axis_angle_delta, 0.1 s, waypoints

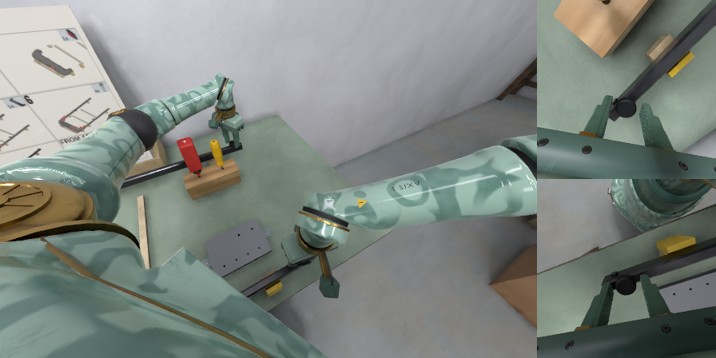R 305 40 94, 0 1 -100, -79 62 0, 40. L 559 474 93, 0 0 -100, 3 100 0, 40. Base. Head 32 50. Camera 146 41 552, 54 34 -77, 53 -85 0

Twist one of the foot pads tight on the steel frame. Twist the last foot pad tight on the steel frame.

right position: 0.0 0.0 0.0; rotation: 0.02 0.06 -1.00 0.1; gripper: 0.0
left position: 0.0 -0.1 0.1; rotation: 0.06 -0.06 -1.00 0.9; gripper: 0.0
base: 0.0 0.0 0.0
head: -0.9 0.5
